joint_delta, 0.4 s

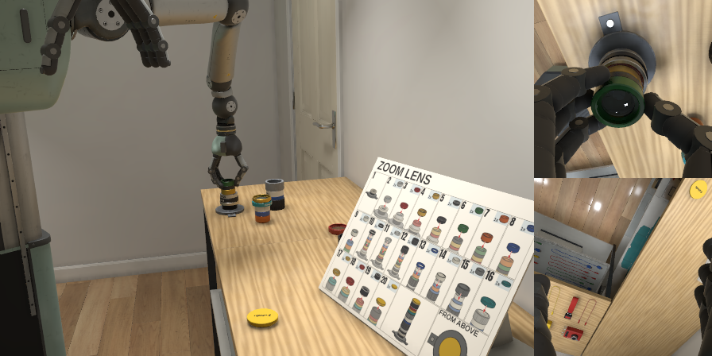R joints 135 -2 -116 81 -71 48 81, 515 46 1348, 0 0 -100, 0 100 0, 126, tips 0 -75 145, 23 74 147, 0 74 147, -23 74 147. L joints -8 97 -125 85 43 11 -45, -128 681 945, 0 -1 -100, 75 66 -1, 37, tips 0 24 144, 23 -20 146, 0 -31 147, -23 -19 146. Torso joints 920. Base. Camera 1231 -270 1363, -75 61 -24, 64 77 -5

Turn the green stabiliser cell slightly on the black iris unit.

R499501499501500499499500 L500507504506496503497485t500475489i500512496m500519495r500510497 B500500500
